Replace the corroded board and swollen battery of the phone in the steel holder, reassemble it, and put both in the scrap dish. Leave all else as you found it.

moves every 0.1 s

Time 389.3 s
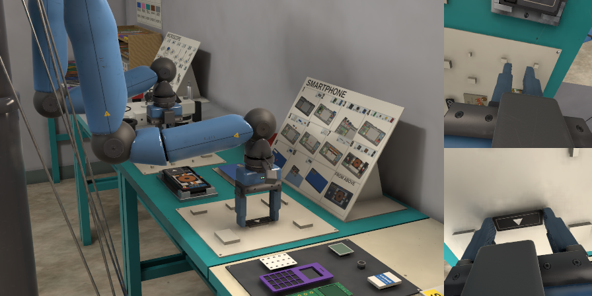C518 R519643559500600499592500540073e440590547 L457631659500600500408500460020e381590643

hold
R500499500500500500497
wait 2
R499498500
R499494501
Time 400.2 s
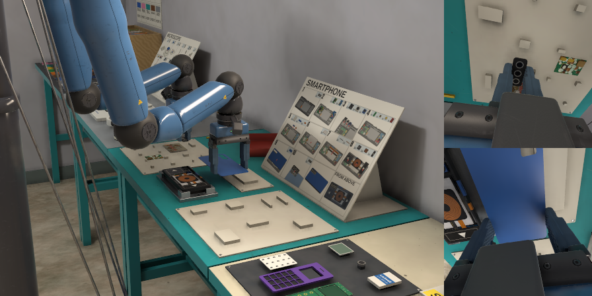C518 R501634621501600500592499540079e450587564 L467634690500600501408500460019e401589652

R455499481 L480498442
R457501481 L481497444
R459501482 L482495446
R466503485 L485495455
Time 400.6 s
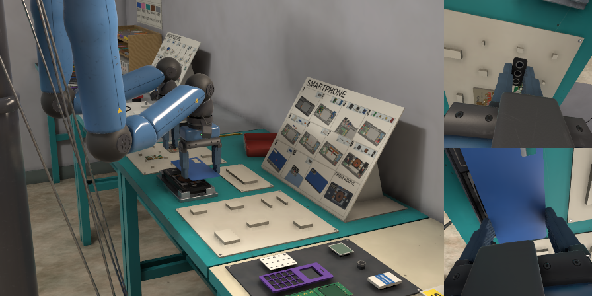C518 R483634613501600500592499540079e437590551 L460632666500600501408500460019e386590643

R478505491 L489496468
R490505496500499501500 L494498482
R498503499
L501500499
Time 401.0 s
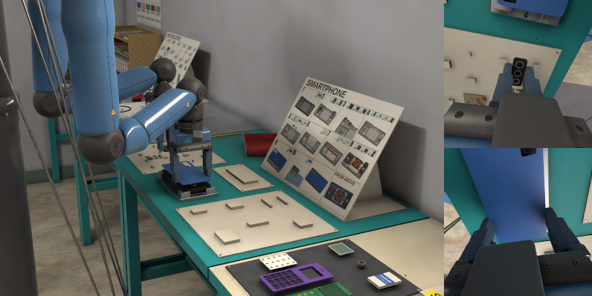C518 R478636611500600500591500540079e433590546 L457631659500600500408500460019e381590643

hold
hold
hold
R499503500
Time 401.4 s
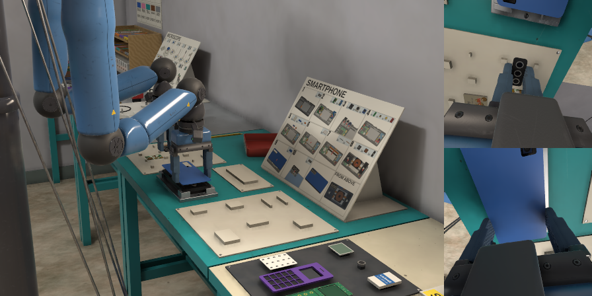C518 R479636611500600500591500540079e433590546 L457631659500600500408500460019e381590643

R499507500
R500506500
R500504500
hold
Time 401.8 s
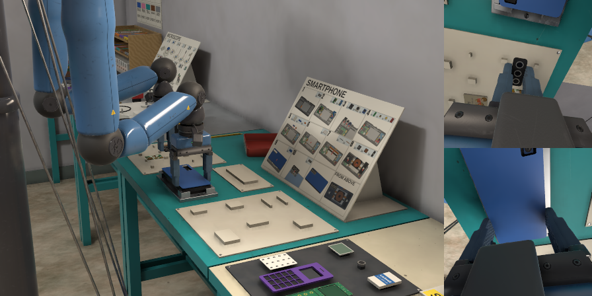C518 R478639611500600500591500540079e433590546 L457631659500600500408500460019e381590643

hold
hold
R500500500499500499508
hold
R500500500500500500500
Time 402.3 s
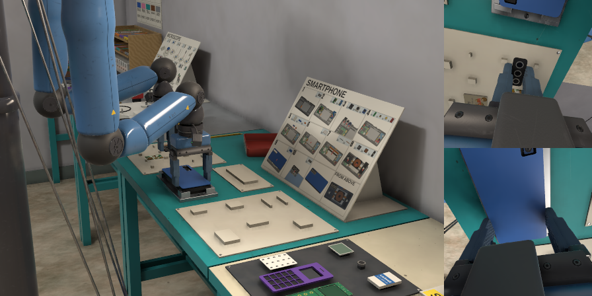C518 R478639611501600499592500540079e433590546 L457631659500600500408500460019e381590643

hold
hold
hold
R500498500
R500496500
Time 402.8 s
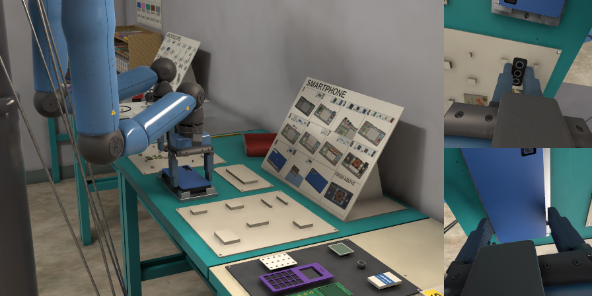C518 R478638611500600499592500540087e433590546 L457631659500600500408500460019e381590643

R500496500
hold
R499499500
hold
hold
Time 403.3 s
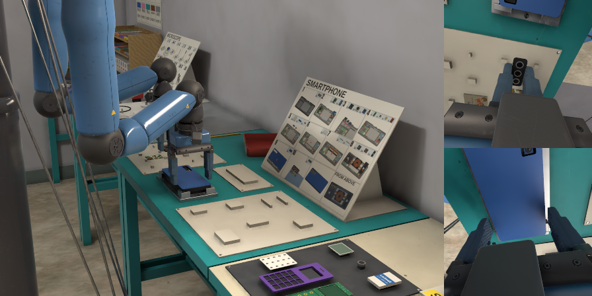C518 R478637611501600499592500540087e433590546 L457631659500600500408500460019e381590643

R500500500500500500469
hold
hold
hold
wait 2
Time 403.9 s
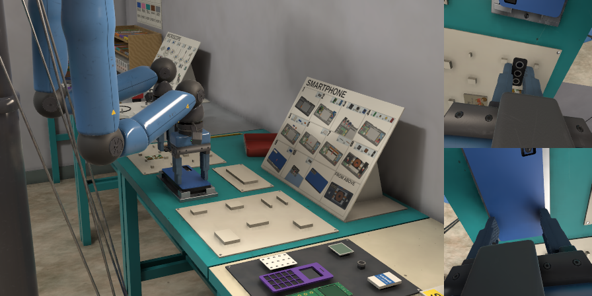C518 R478637611501600499592500540057e433590546 L457631659500600500408500460019e381590643

hold
hold
R496499511
R487498530
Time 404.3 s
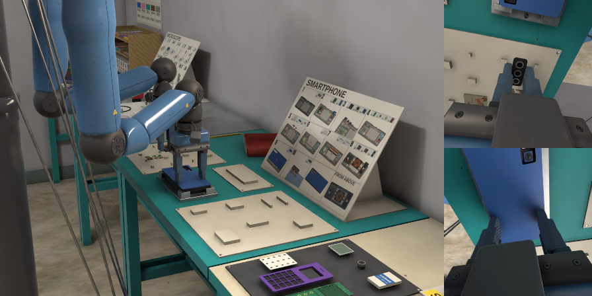C518 R477637615501600500592500540056e434590547 L457631659500600500408500460019e381590643

R486498532
R493499517
R498501504
R500502499
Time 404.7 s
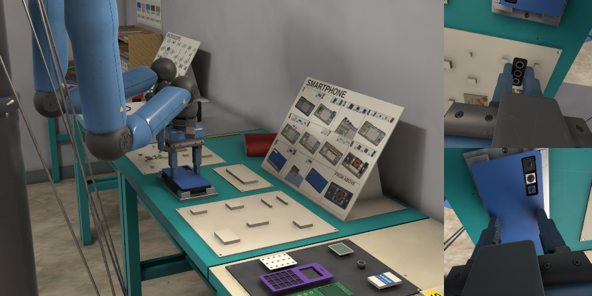C518 R474637622501600499592500540056e436590552 L457631659500600500408500460019e381590643

R500503498
R500505499
R500506500
R500507500
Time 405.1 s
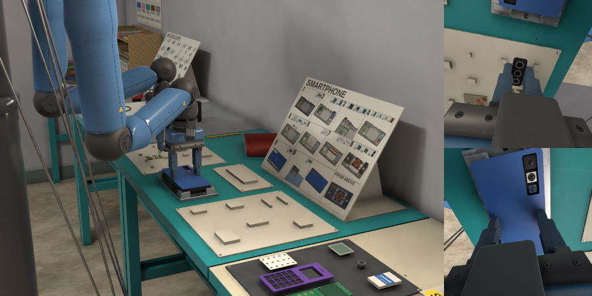C518 R474638621501600500592500540056e436590551 L457631659500600500408500460019e381590643

R500509500
hold
hold
R500499500500500500538
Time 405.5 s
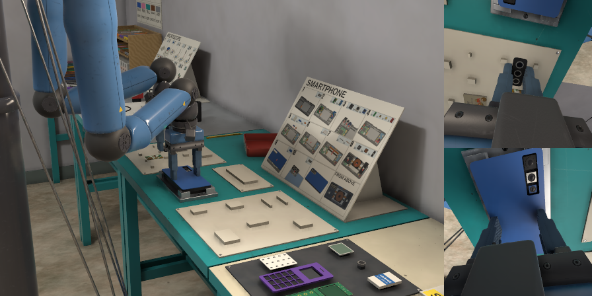C518 R474638621500600500592500540056e436590552 L457631659500600500408500460019e381590643

R501492497
R506488481
R511489463
R514493454
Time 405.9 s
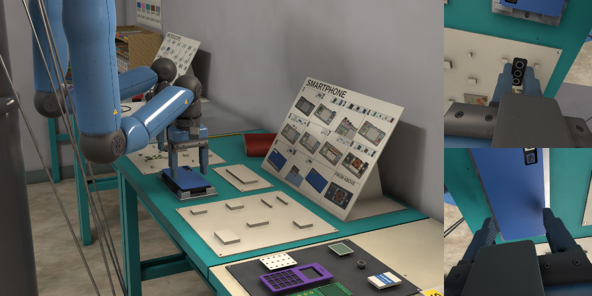C518 R477634611500600500592500540080e434591547 L457631659500600500408500460019e381590643

R515496451
R515498450
R515497451
R515495452
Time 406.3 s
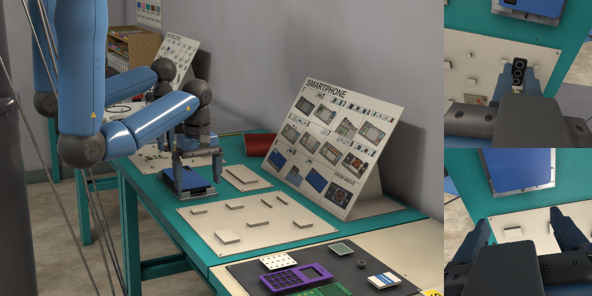C518 R484633589500600500592500540094e425590538 L457631659500600500408500460019e381590643

R514495456
R510495467
R507496479
R504498490
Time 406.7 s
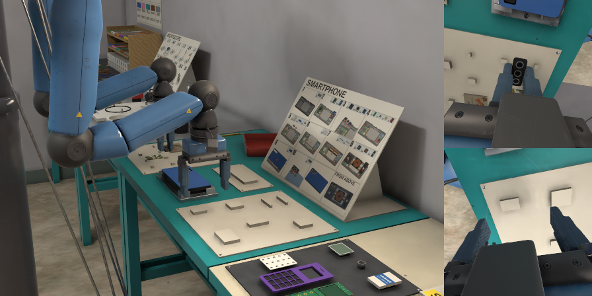C518 R488631576500600500592500540094e419589538 L457631659500600500408500460019e381590643

hold
hold
hold
L504502494
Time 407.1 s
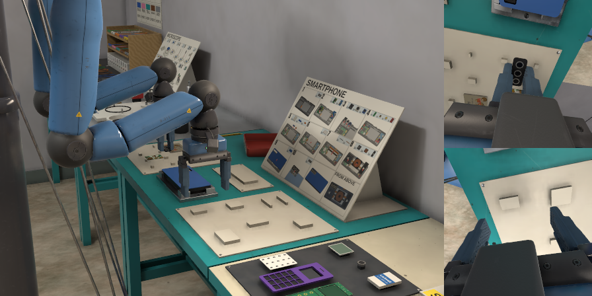C518 R488631576500600500592500540094e419589538 L458631659500600500408500460019e381590643

L510505487
L518506477
L525506467
L528505462
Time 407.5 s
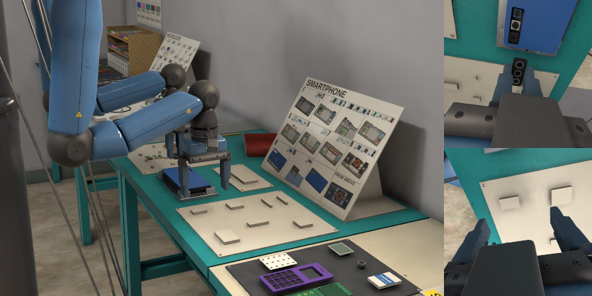C518 R488631576501600500592500540094e419589538 L465633649500600500408500460019e387590645

L527503463
L520503474
L511504485
L504503494
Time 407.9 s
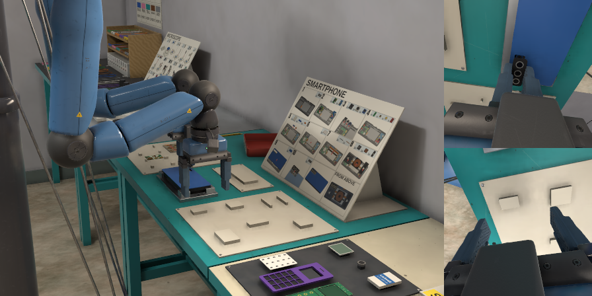C518 R488631576500600500592500540094e419589538 L474635637500600501408500460019e395590644

hold
hold
hold
L500503500
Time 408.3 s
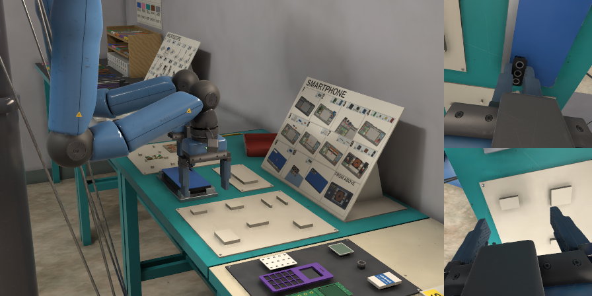C518 R488631576500600500592500540094e419589538 L474636637500600500408500460019e396590644

L500507500
L500506500
L499503501
hold
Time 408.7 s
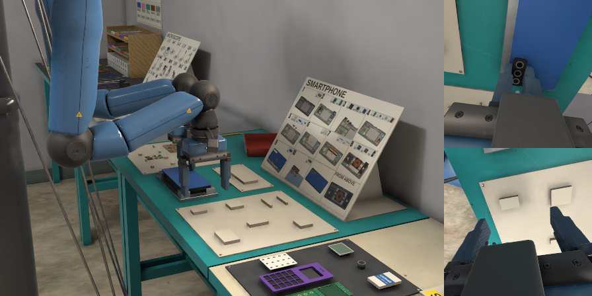C518 R488631576500600500592500540094e419589538 L474638637500600500408500460019e395590644

L500501500
hold
hold
L500499500500500499507
hold
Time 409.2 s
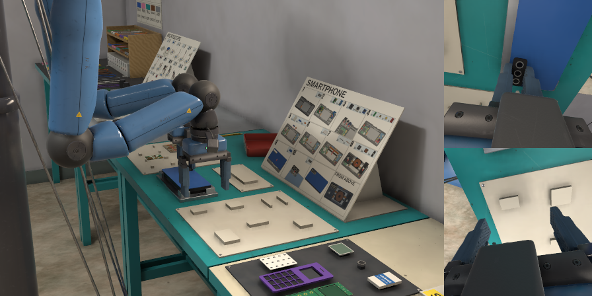C518 R488631576500600500592500540094e419589538 L474638637501600500408501460019e395590644

L500500500
hold
hold
L500497500
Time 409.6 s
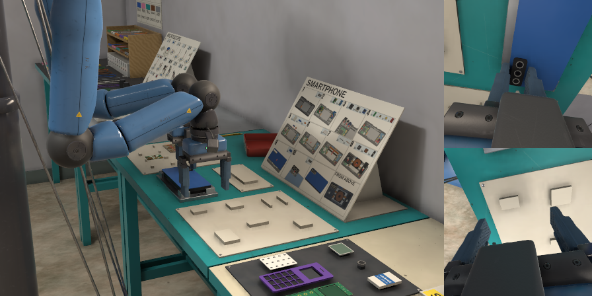C518 R488631576500600500592500540094e419589538 L474638637501600500408501460026e395590644

L500495500
hold
hold
hold
L500499500500500501486
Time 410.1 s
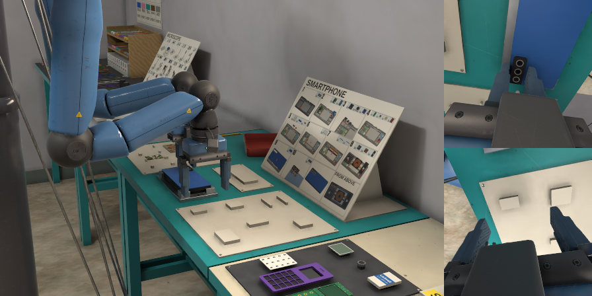C518 R488631576500600500592500540094e419589538 L474637637501600500408501460026e395590644

hold
L500500500
hold
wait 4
L500502499
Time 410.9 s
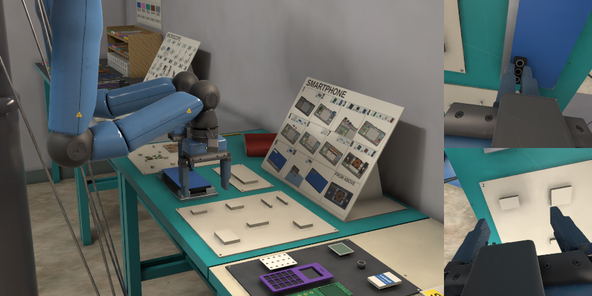C518 R488631576500600500592500540094e419589538 L474637637500600500408500460012e395590644

L500504499
L500505500
L500507500
L499508500
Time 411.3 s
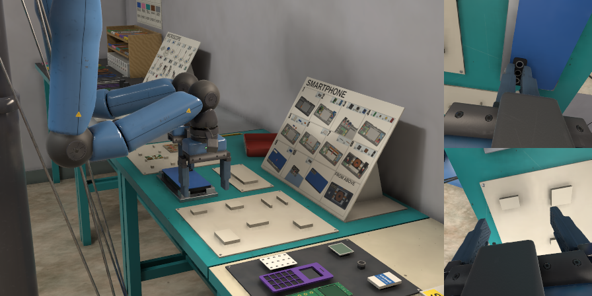C518 R488631576501600500592500540094e419589538 L474638637500600500408500460012e395590644

R501500500
hold
hold
L499500501500500500508
L498493502499498500500
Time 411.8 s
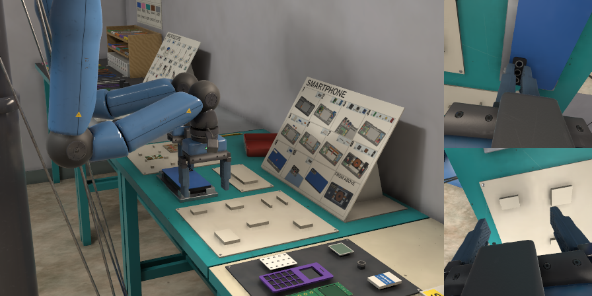C518 R488631576500600500592500540094e419589538 L474637637500600500409500459013e395590644

L494486508497488499500
L488483515495477497500
L483486521494472495500
L481490525494471495500
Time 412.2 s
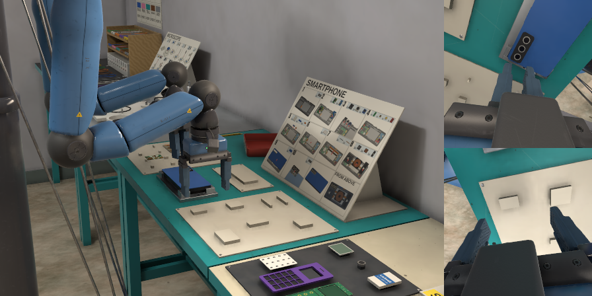C518 R488631576500600500592500540094e419589538 L469632643506600494424500435020e388590645

L480494527495471495500
L480497528496471494500
L480499529497470494500
L480500529498470494500
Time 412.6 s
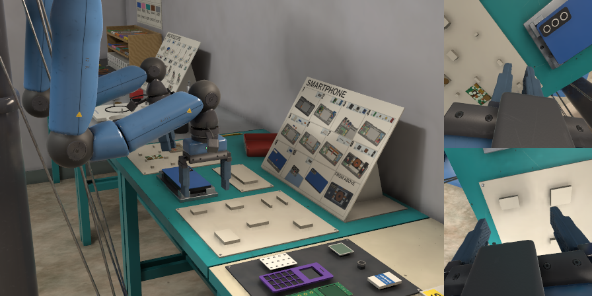C518 R488631576500600500592500540094e419589538 L459630657519598493466500406020e374589641

L480500529498471493500
L480501530499471493500
L480503530500471493500
L480506530501471493500
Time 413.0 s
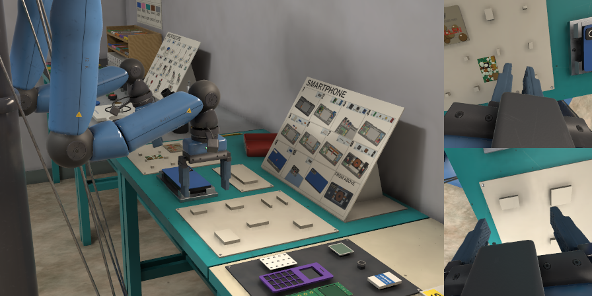C518 R488631576500600500592500540094e419589538 L450631670531595502510499400020e364586631

L482512527502473493500
L486517522502476494500
L492516513502484496500
L497513506502493498500
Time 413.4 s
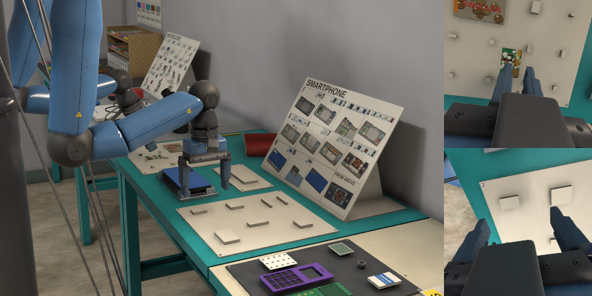C518 R488631576500600500592500540094e419589538 L445636678536592514538499408020e359582623

L499507502501498500500
L500502500
hold
hold
L499503500
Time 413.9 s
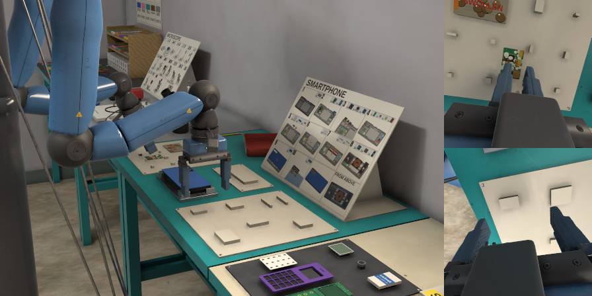C518 R488631576500600500592500540094e419589538 L445638678536592516540500408020e359582623

L500506500
L500509500
L500510500
L500508500
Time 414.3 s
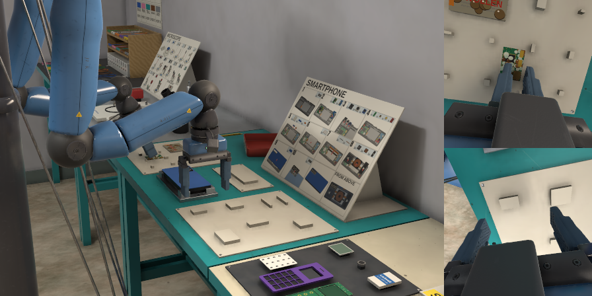C518 R488631576500600500592500540094e419589538 L445642678536592516540500408020e359582623

L500504500
L500502500
hold
hold
L500500500500500500497
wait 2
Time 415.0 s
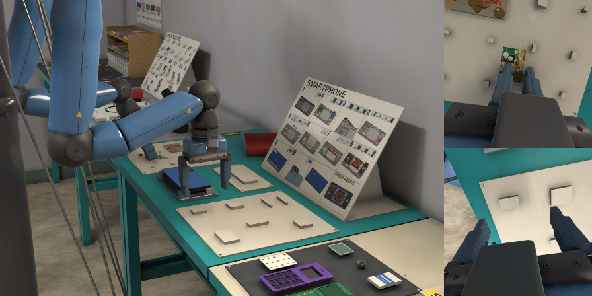C518 R488631576500600500592500540094e419589538 L445643678536592516540500408020e359582623

hold
hold
L500500500500500500497
hold
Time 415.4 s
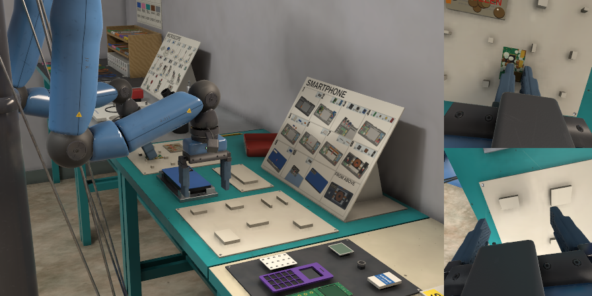C518 R488631576500600500592500540094e419589538 L445643678536592516540500408014e359582623

L500500500500500500497
hold
L500500500500500500497
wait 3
L500499500
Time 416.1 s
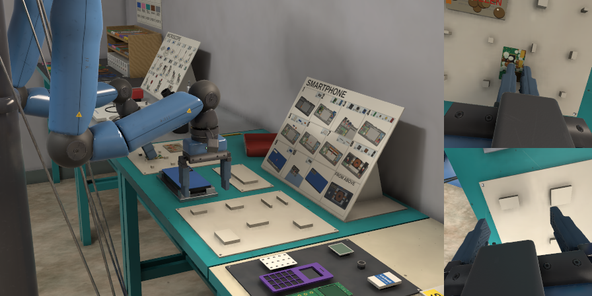C518 R488631576500600500592500540094e419589538 L445643678536592516540500408011e359582623

L500495500
L501489500500501500500
L509482504500502500500
L522475510500504500500
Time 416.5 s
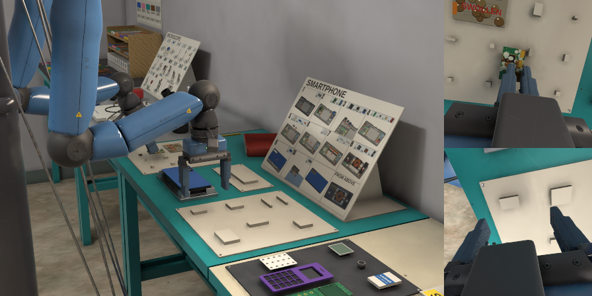C518 R488631576501600500592500540094e419589538 L448637680536592515538500407011e360583624

L535475515500506500500
L544483519499506500500
L548491521499506500500
L548496522500506500500
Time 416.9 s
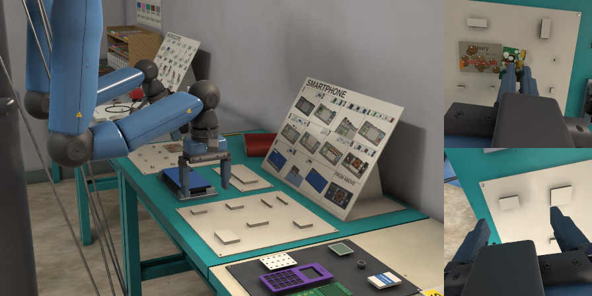C518 R488631576500600500592500540094e419589538 L467631688537592511529500404011e377589636

L548498522500507500500
L548499521500507500500
L548499521500506500500
L548499521501506500500
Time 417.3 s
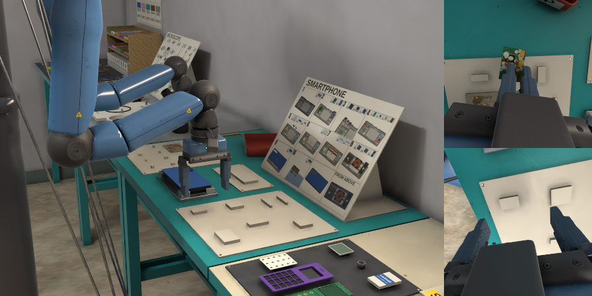C518 R488631576501600500592500540094e419589538 L488630698538592507519500402011e397590650

L549499521501506500500
L548500521500506499500
L548499522500506499500
L548499522500506500500
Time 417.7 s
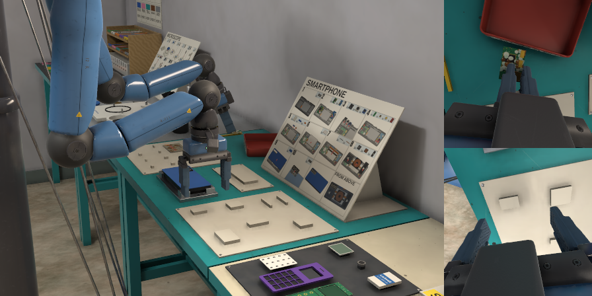C518 R488631576501600500592500540094e419589538 L510630708539592504510500400011e417585662

L547500521500506500500
L545502520500506499500
L536504516500505499500
L521508510
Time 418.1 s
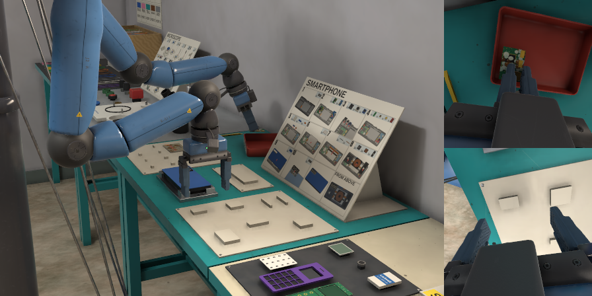C518 R488631576500600500592500540094e419589538 L528632716539592500501499400011e436573673

L509508504
hold
hold
hold
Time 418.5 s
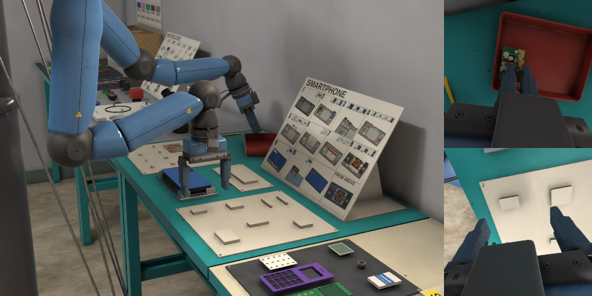C518 R488631576501600500592500540094e419589538 L529633716539592500502500400011e438571674

hold
L499512500
L498522499501500500500
L498520499
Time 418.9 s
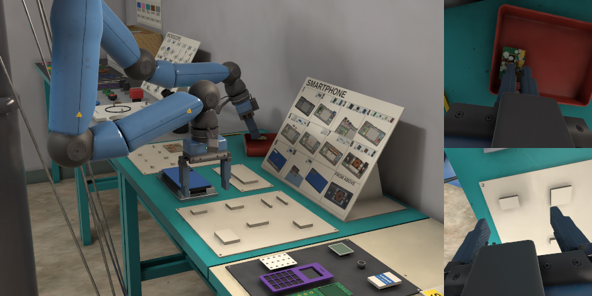C518 R488631576500600500592500540094e419589538 L528640716539592501502500400011e438570674

L499514499
L500509500
L500505500
hold
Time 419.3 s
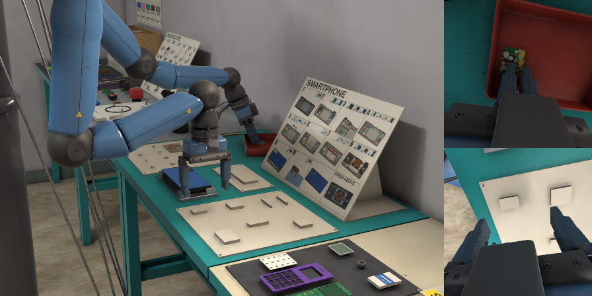C518 R488631576501600500592500540094e419589538 L528643716539592501502500400011e439570675

hold
L500500500500500500506
hold
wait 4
L500499500
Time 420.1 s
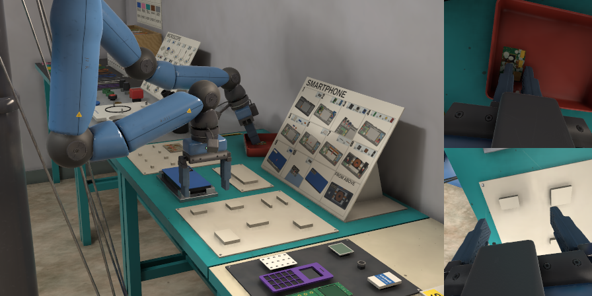C518 R488631576500600500592500540094e419589538 L528643716539592501501500400017e439570675

L500496500
L500490500
L500484500
L500480500
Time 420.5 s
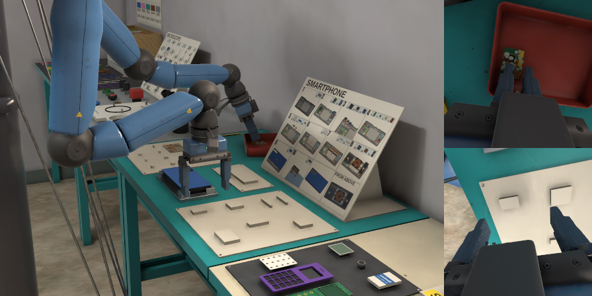C518 R488631576500600500592500540094e419589538 L528639716539592501502500400017e438571674

L499480500
L500485500
L500493500
L500498500
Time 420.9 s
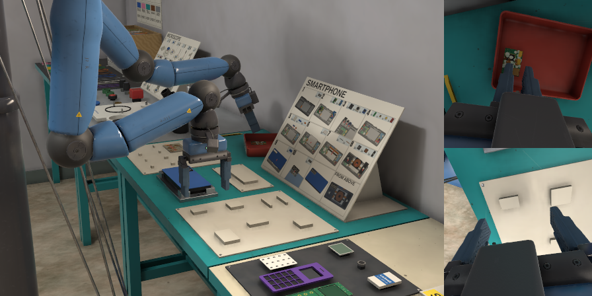C518 R488631576500600500592500540094e419589538 L528633716539592501502500400017e437571674

hold
hold
L495494499500499500540
L486490497500498500540
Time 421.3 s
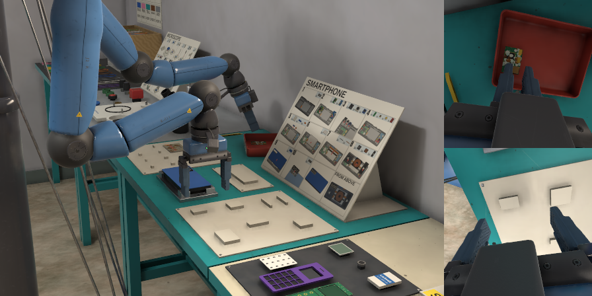C518 R488631576500600500592500540094e419589538 L527631716539592501503500400017e436572673

L469492495500495500540
L453496493500492500540
L444499491500491500540
L441500491500490500540
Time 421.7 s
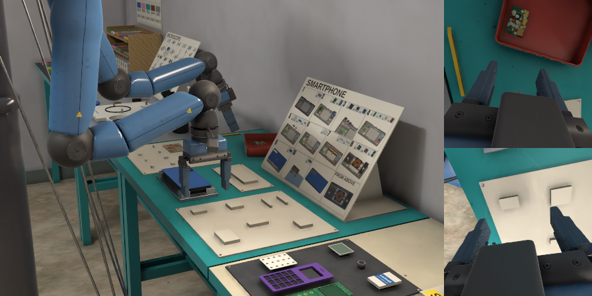C518 R488631576500600500592500540094e419589538 L509629713539592505512501401062e420583665

L441501491500490500526
L441501491499490501500
L440502491499489501500
L441504491500489500500
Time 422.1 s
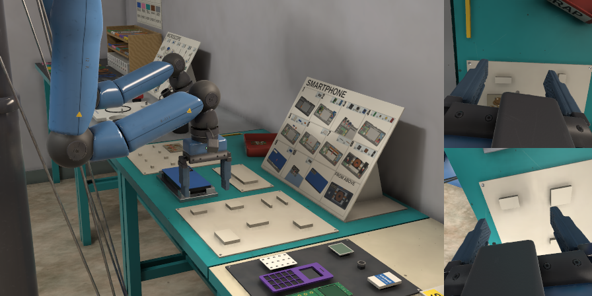C518 R488631576500600500592500540094e419589538 L480630708537592512530500405088e400590653

L445510491500490500500
L452517493500492500500
L470520496500495501500
L487518498500497501500
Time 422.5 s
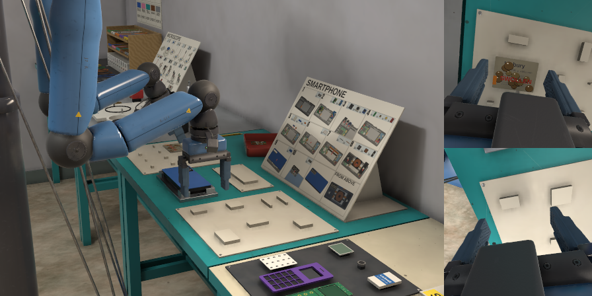C518 R488631576501600500592500540094e419589538 L463636705536592516539500408088e386590641

L497511500
hold
hold
L500500500
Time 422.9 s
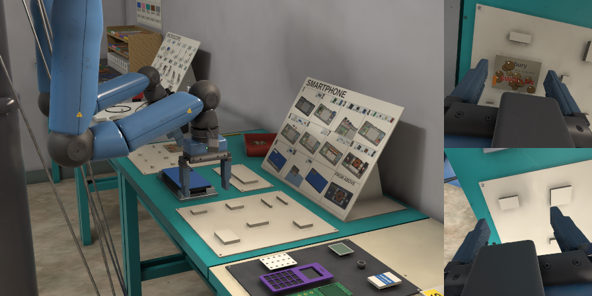C518 R488631576500600500592500540094e419589538 L463639705535592516540500409088e385590640

hold
L500503499
L500506499
L500508500
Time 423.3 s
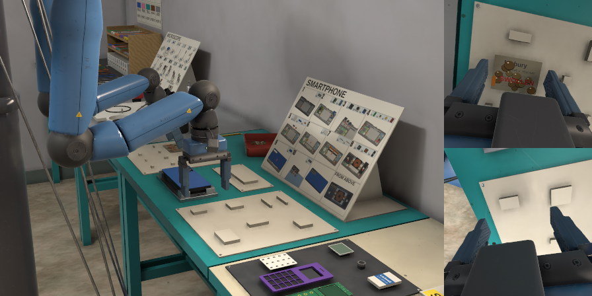C518 R488631576500600500592500540094e419589538 L463640705535592516540500408088e385590640

L500509500
L500508500
L500505500
hold
